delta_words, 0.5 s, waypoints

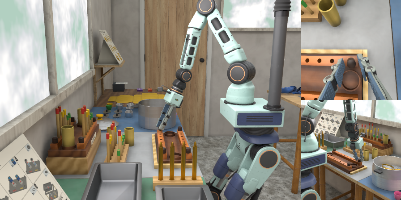R 55 458 1512, -41 90 -12, -28 0 96, 36. Base. Camera 541, 0 21 98, 100 0 0

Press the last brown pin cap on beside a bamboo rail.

R right 4 up 4 away 1 close 23
